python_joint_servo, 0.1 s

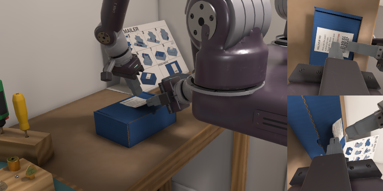R joints -48 31 68 88 46 -70 -83, 416 -16 951, 91 0 -42, 42 -1 91, 0. L joints -14 28 48 68 43 37 -111, 470 -6 979, -1 -42 -91, -100 0 1, 0. Torso joints 819. Base. Camera -181 642 1300, 65 -68 -35, -73 -68 -5
right.servo_j([-0.845, 0.539, 1.196, 1.543, 0.803, -1.228, -1.454])
right.gripper.move(0.000)
left.servo_j([-0.242, 0.497, 0.846, 1.186, 0.746, 0.649, -1.939])
left.gripper.move(0.000)
torso.move(0.819)
base.move(0.000, 0.000, 0.000)

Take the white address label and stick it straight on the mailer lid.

right.servo_j([-0.843, 0.539, 1.195, 1.543, 0.801, -1.228, -1.455])
left.servo_j([-0.254, 0.525, 0.851, 1.165, 0.760, 0.635, -1.944])
